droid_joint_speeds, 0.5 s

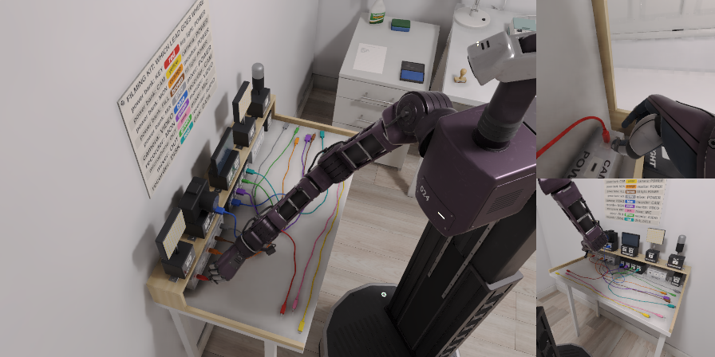R joints 19 27 -35 71 3 -20 -25, 579 -216 859, 59 -44 -67, 61 79 2, 12, tips 13 22 105, 13 57 105, 5 36 59, -8 34 51, -18 33 48. Torso joints 824. Base. Camera 660 410 2048, -23 -58 -78, -93 37 0

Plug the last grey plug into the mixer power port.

[-0.89, -0.02, 0.69, 0.98, -0.58, -0.53, 0.33, 0.85, 0.000, 0.000, 0.000, 0.000, 0.000, 0.000, 0.000, 0.000, 0.003, 0.000, 0.000, 0.003, 0.000, 0.000, 0.000, 0.000, 0.000, 0.000, 0.000]
